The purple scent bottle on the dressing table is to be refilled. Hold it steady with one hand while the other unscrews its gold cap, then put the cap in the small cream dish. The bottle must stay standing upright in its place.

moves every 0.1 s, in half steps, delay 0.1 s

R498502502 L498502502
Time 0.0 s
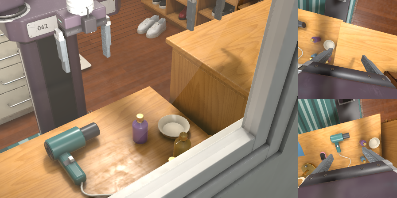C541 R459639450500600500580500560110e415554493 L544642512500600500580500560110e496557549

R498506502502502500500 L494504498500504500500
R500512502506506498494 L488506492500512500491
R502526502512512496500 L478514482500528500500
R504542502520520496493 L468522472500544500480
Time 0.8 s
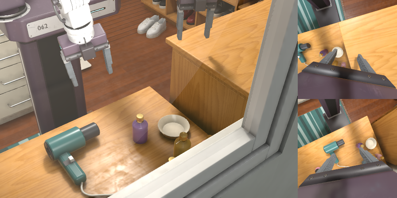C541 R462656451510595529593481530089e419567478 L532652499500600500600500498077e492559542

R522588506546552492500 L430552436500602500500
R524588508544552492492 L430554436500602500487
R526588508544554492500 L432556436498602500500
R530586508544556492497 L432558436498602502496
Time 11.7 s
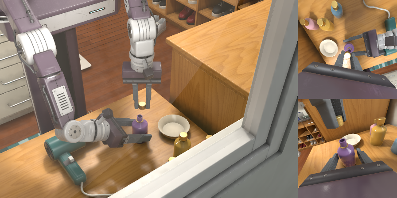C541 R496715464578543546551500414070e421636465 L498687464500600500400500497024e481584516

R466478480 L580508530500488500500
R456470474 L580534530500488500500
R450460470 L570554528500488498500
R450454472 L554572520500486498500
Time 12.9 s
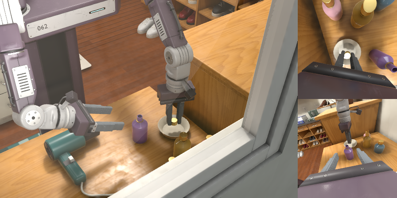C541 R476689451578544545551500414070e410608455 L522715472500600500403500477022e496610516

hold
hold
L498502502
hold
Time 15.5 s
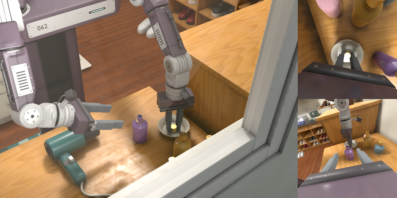C541 R476688452577543546551500414070e410608455 L522722472500600500403500477034e496617516

hold
L500494502
L500484502
L500468502
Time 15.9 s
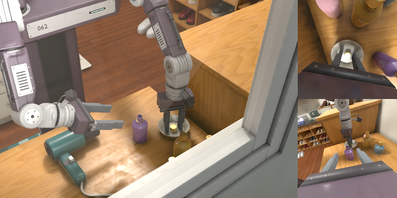C541 R476688452577543546551500414070e410608455 L522721472500600500403500477036e496615516

L498448502
L498434502500500500540
L498428502500500500540
L500428502500500502540
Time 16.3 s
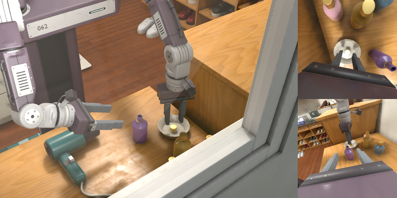C541 R476688452577543546551500414070e410608455 L522709472501600500403500477049e495602517

L500432502500500502516
L500446502
L498466504502500500500
L498482504
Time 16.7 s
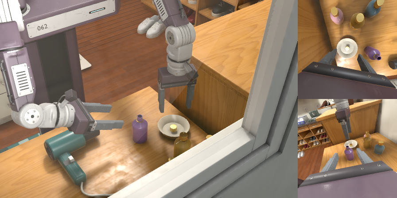C541 R476688452577543546551500414070e410608455 L522696472500600499403500477080e495593519

hold
hold
L500502502
hold
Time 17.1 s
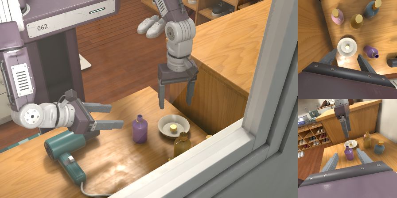C541 R476688452577543546551500414070e410608455 L522694472500600500403500477080e494593519

hold
hold
hold
hold
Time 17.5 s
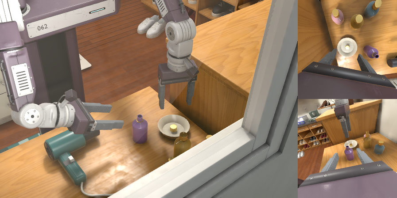C541 R476688452577543546551500414070e410608455 L522694472500600500403500477080e494593519

hold
hold
hold
hold
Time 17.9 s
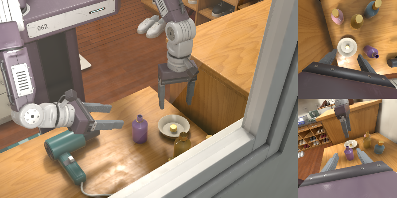C541 R476688452577543546551500414070e410608455 L522695472500600500403500477080e494593519

done
